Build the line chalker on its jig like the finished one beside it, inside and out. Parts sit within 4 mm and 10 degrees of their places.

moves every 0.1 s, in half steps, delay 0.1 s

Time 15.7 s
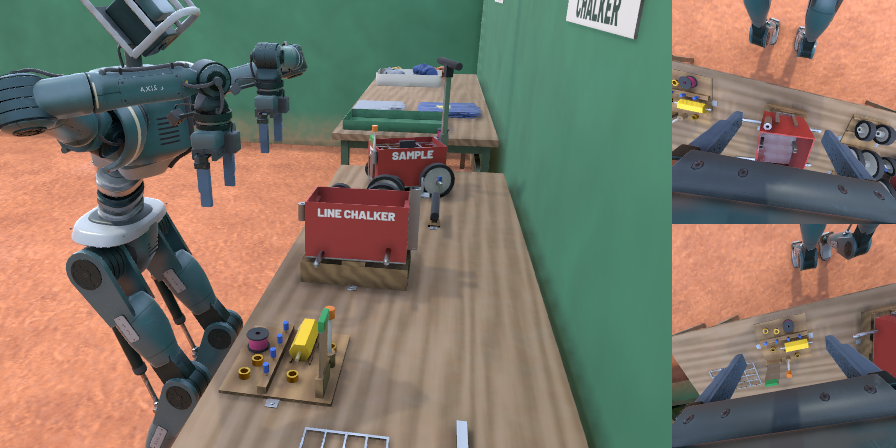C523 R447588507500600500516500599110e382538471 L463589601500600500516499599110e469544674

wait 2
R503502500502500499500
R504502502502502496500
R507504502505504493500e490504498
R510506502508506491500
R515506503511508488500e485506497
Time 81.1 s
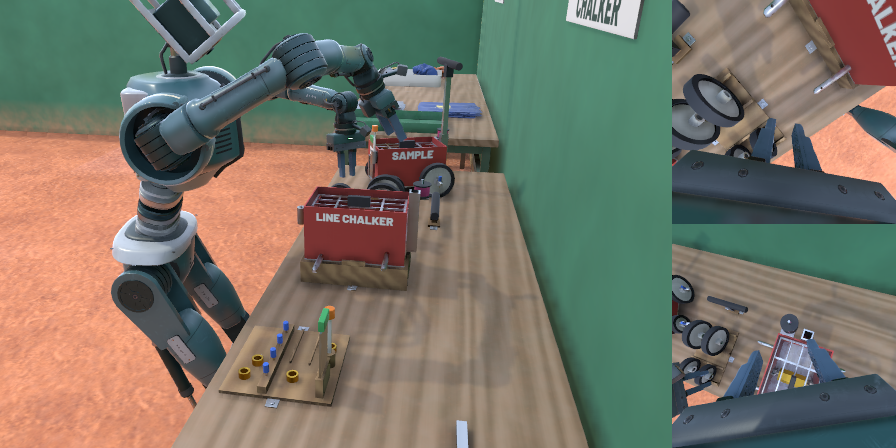C523 R540583601547587515535497406062e486527525 L510628664505600492414500449024e447567710

hold
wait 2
R501508502e500508500 L500508500e500508500
R501522502e500522500 L500522500e500522500
R500538500e500536500 L500538500e500536500
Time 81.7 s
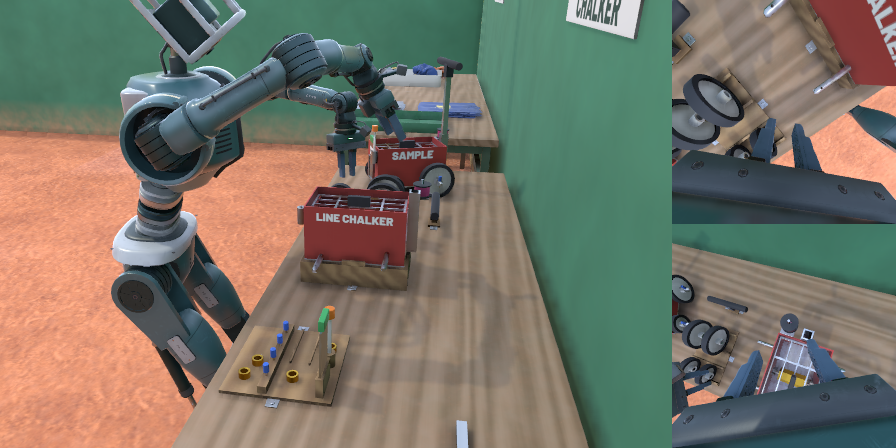C523 R540583602547587515535497406062e486527525 L510629664505600492414500449024e447567710

R500548500e502544499 L500548500e500544500
R500552500e502546499 L500552500e500544500
R500548500e500544500 L500546500e500542500
R500546500e500544500 L501544502e500544500
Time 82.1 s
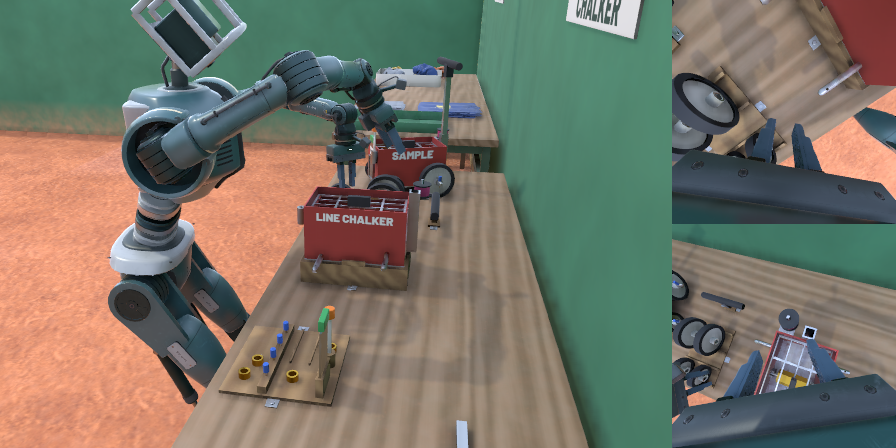C523 R540593602547587515535497406062e486536525 L510638664504600492414500449024e447575710

R500540500e500542500 L500542500e500544500
R500540500e500542500 L500542500e500542500
R500540500e499542498 L500540500e500542500
R500542500e500542500 L500542500e500544500
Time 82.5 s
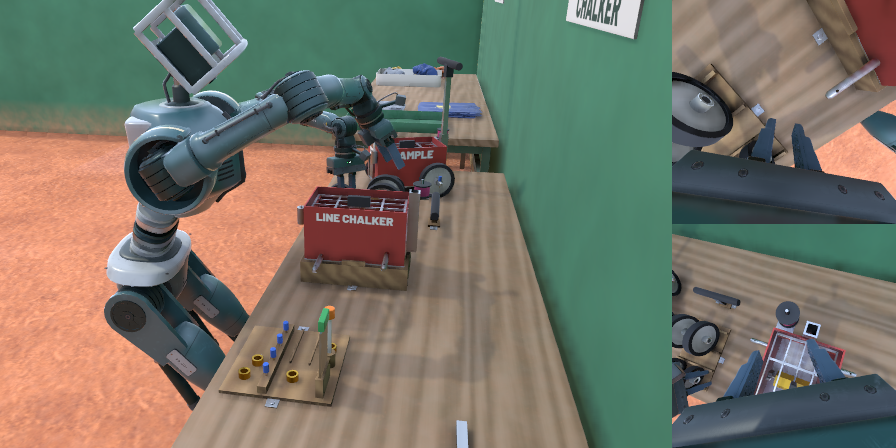C523 R541602602547587515535497406062e486545525 L510647664504600492414500449024e447584710

R500540500e500540500 L500540500e500542500
R500538500e499540498 L500538500e500538500
R500528500e497536500 L500526500e500536500
Re497522500 L500514500
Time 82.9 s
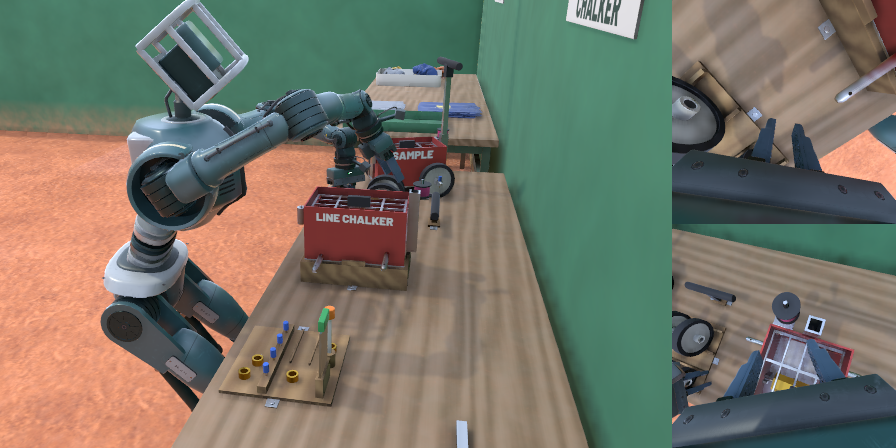C523 R540611602547587515535497406062e486555525 L510656664505600492414500449024e447595710

hold
hold
hold
R500504500
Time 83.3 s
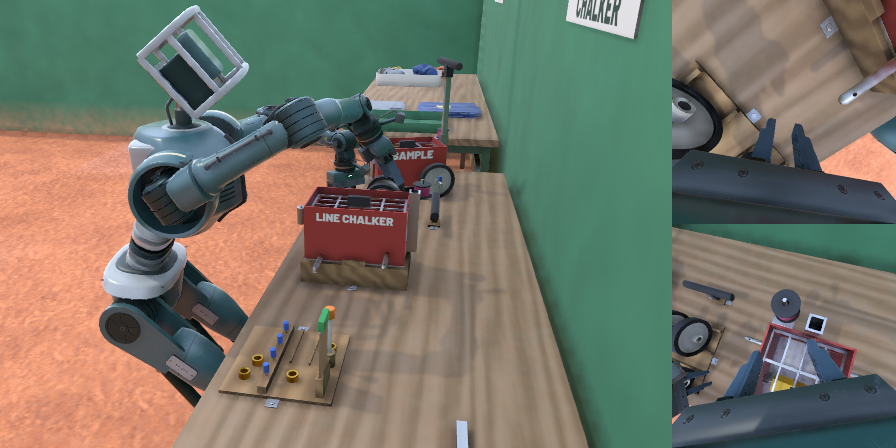C523 R541612602547587515535497406062e486556525 L510657664505600492414500449024e447596710

hold
B499497505
B498491513
B496483524
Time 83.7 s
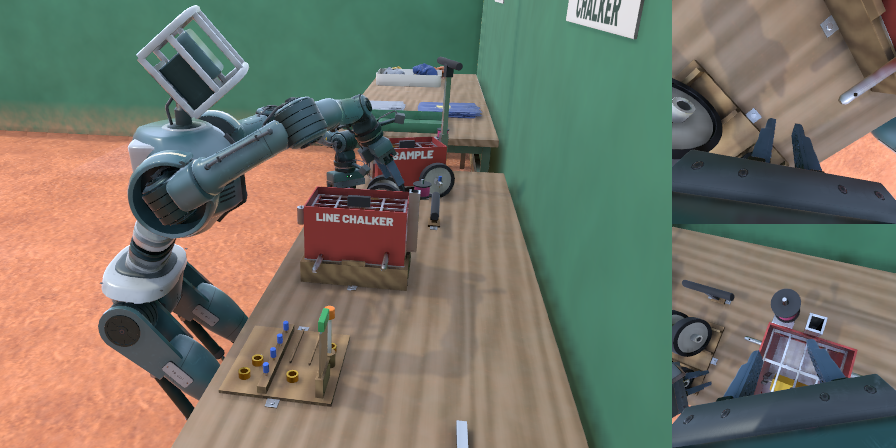C523 R540612602546587515536497407062e487556525 L510657664505600492414500448024e444596709

B495476534
B494471542
B494467548
B494465551
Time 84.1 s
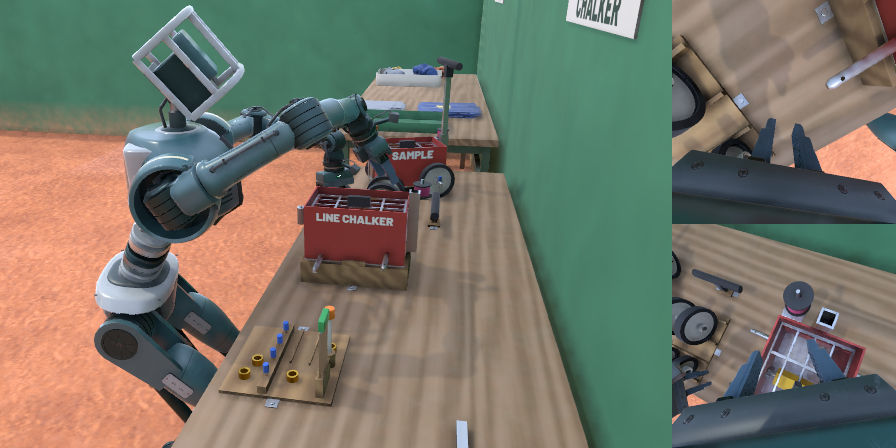C523 R536612605545587519543497410062e489556523 L500657664505600493419500441024e432596704

B494465552
B494466551
B494468547
B494472540
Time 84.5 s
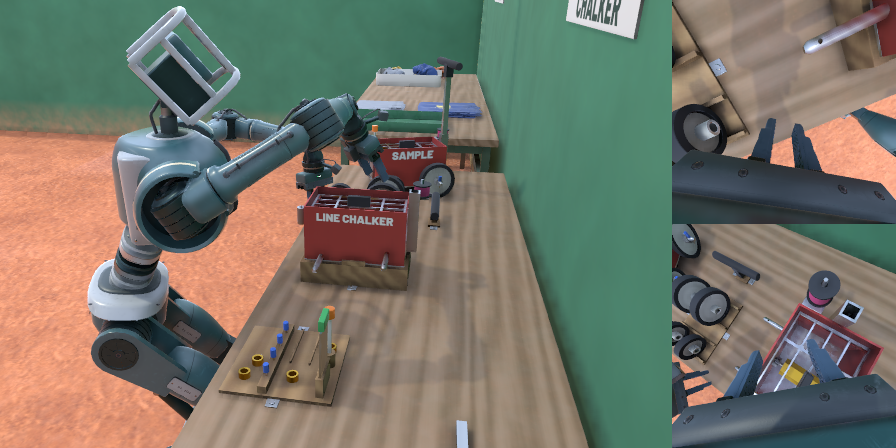C523 R529612609542587525556497417062e495556522 L485657662506600494429500430024e412596692

B495478532
L500500500 B497485523
B499492512
hold
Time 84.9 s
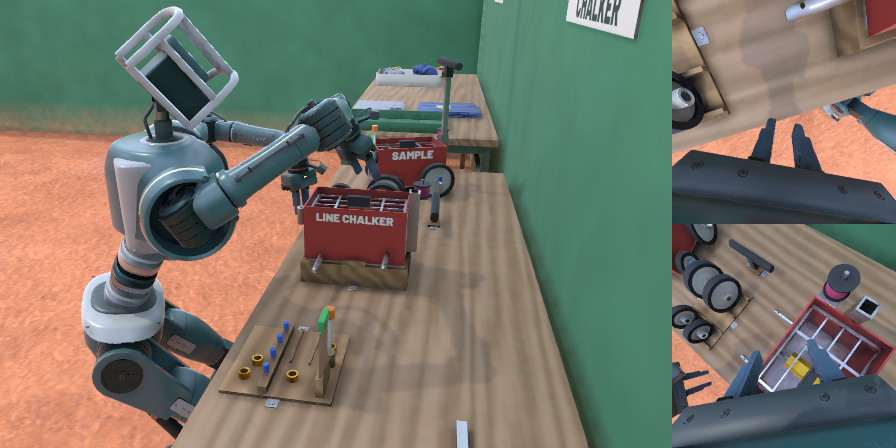C523 R524612611539587529564497423062e498556521 L475657660507600494436500423024e399596683

hold
hold
R500500500
hold
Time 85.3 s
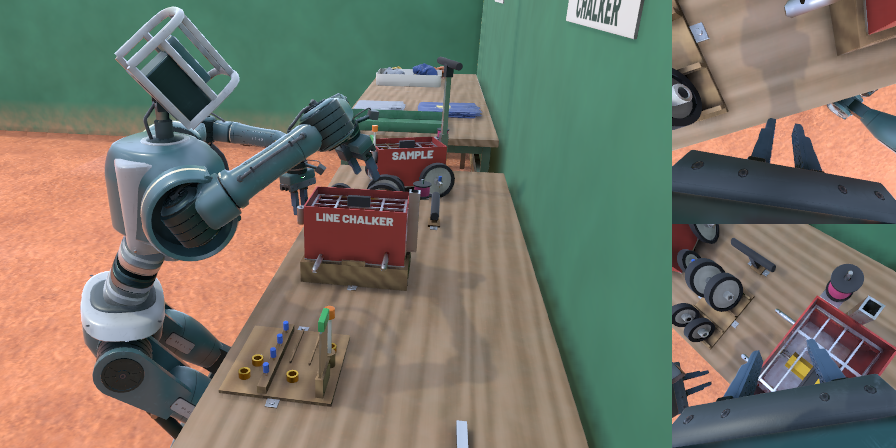C523 R524612612539587530564497424062e499556521 L474657660507600494436500423024e398596682

hold
R500500497500500500483
R504500486
R508500469
R516500445
R521500422
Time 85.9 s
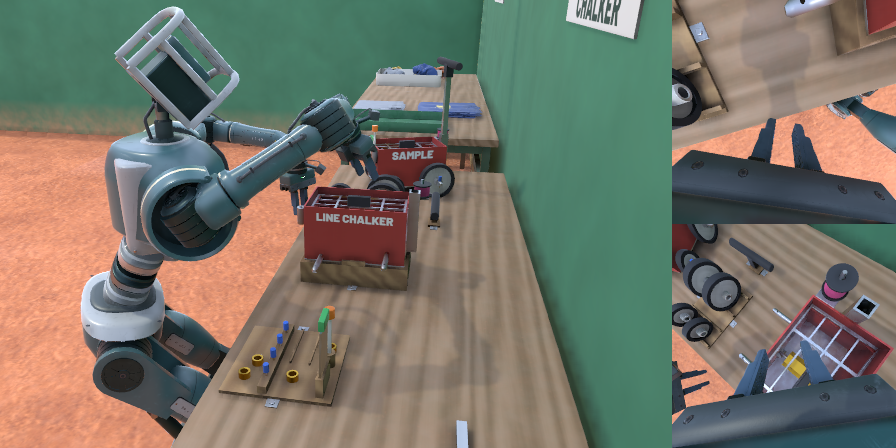C523 R525612607539587530565497424045e500556515 L474657660507600494436500423024e398596682

R525498403
R528498393
R531500388
R531502388499502498500e495504395
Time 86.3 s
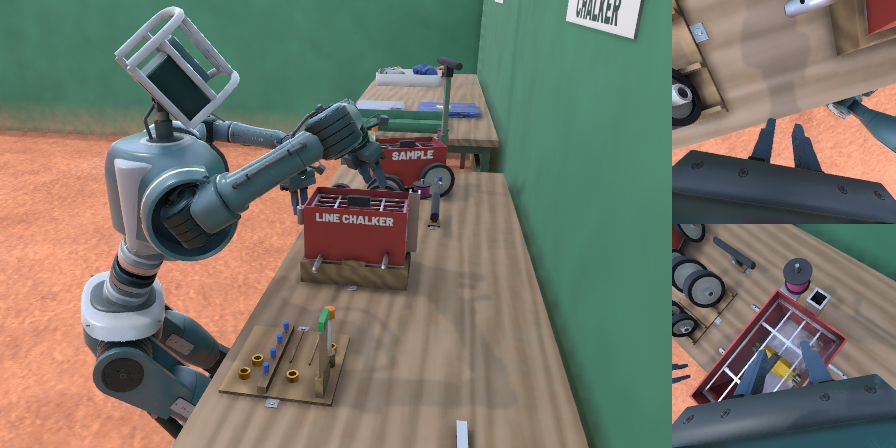C523 R529612590539587530565498424045e503555499 L474657660507600494436500423024e398596682

R532500389499510498500e487502401
R532498389500518497500e482506408
R534500385502530499500e479508413
R533502384502542499500
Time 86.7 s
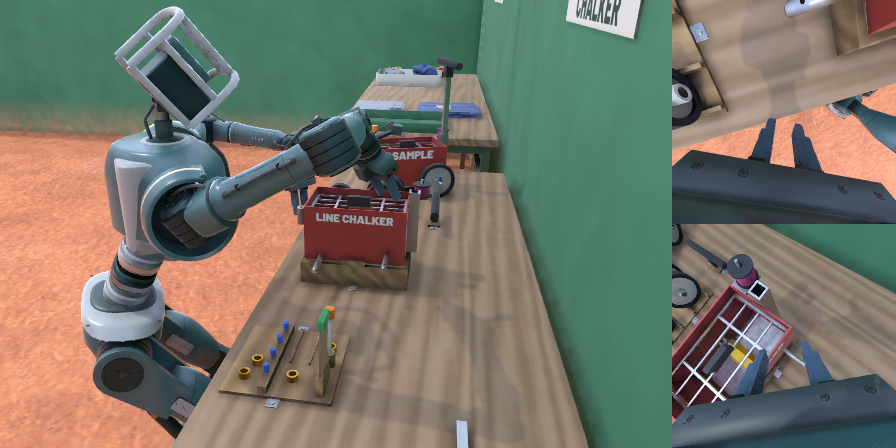C523 R536612567542587528560497420045e501557478 L474657660507600494436500423024e398596682

R533500384502550496500
R533498381502554496500
R533500381502554496500e472510442
R534500382500554494500e472510448
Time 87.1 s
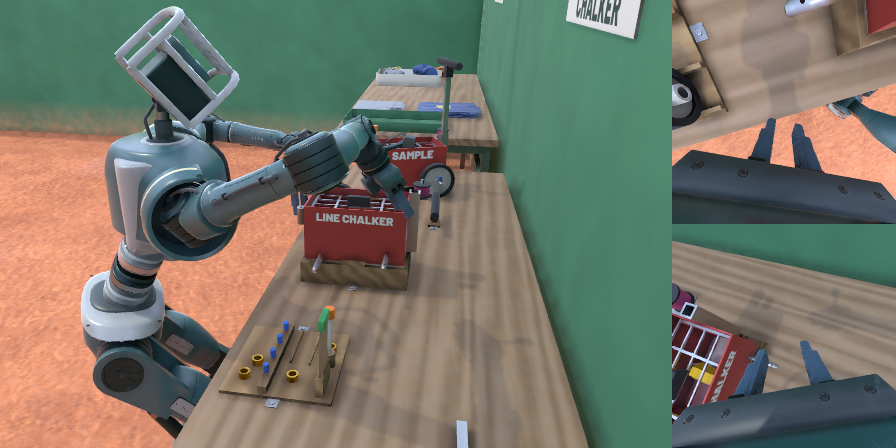C523 R542612542551585514530498405045e495559462 L474657660507600494436500423024e398596682

R531500382500554494500e474512454
R532498379500556494500e477518457
R529498379499556493500e482528460
R529500379498554494500e486536462
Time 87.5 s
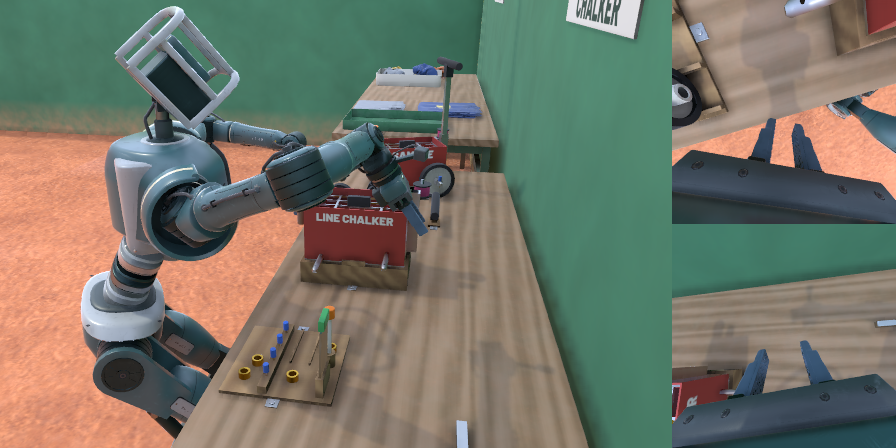C523 R549612518556583494492498400045e490562452 L474657660507600494436500423024e398596682

R529500379499554496500
R527500380499554496500
R523506381498556494500
R518516385496554495500
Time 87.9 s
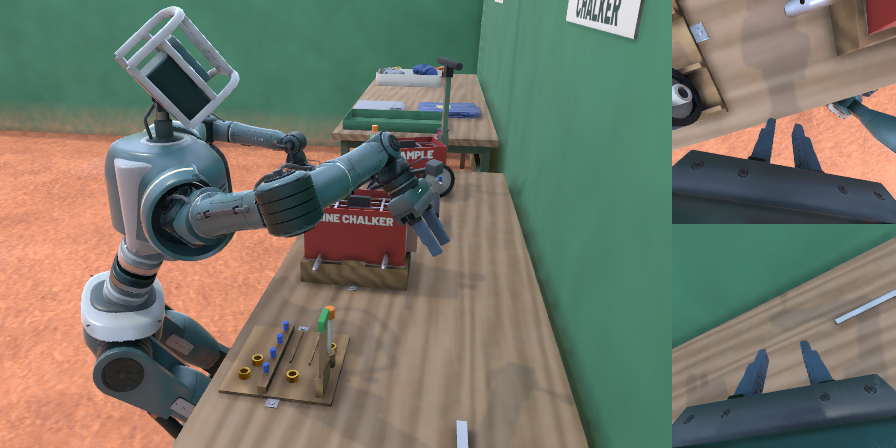C523 R555612490551580469450499413045e486570443 L474657660507600494436500423024e398596682

R511530389496554495500
R503544392495554497500
R496554393495556497500
R492560397495554497500
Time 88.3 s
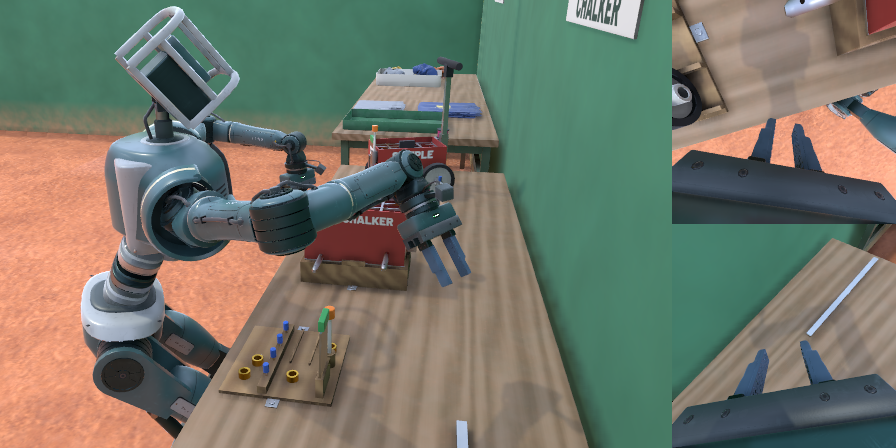C523 R556617470540578451424499435045e485575440 L474657660507600494436500423024e398596682

R490562398495554497500
R489564400495554497500e501536492
R488564403495554497500
R489564400494554500500
